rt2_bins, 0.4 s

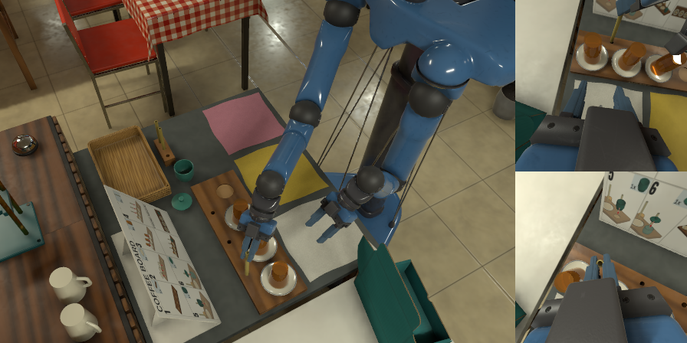R 673 278 945, 48 36 -80, 59 -81 0, 11. L 460 304 952, 67 0 -74, 0 -100 0, 51. Base. Camera 949 785 2130, -30 -51 -81, -88 47 3

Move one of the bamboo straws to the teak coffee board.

0 128 127 127 128 130 129 233 128 128 128 128 128 128 116 128 128 128
